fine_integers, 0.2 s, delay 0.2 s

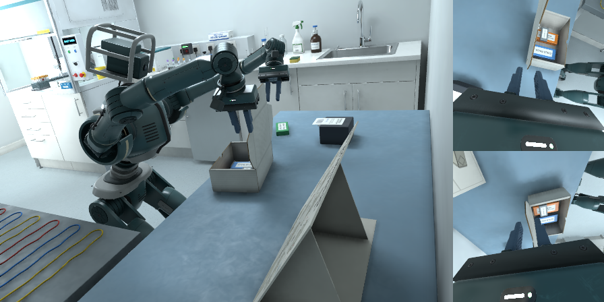R 568 -238 239, -1 31 -95, -100 -6 -1, 25. L 552 143 218, 3 -63 -78, -100 -6 1, 26. Base. Camera 898 -1090 546, -39 84 -37, 92 36 -15
56832,-23766,23860,-21108,19943,3215,2543,55157,14289,21758,18858,-17772,6638,2574,0,0,0

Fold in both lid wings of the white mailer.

56846,-23158,21778,-21108,19936,3259,1939,55100,12527,19577,18861,-17769,6638,1974,4,7,1
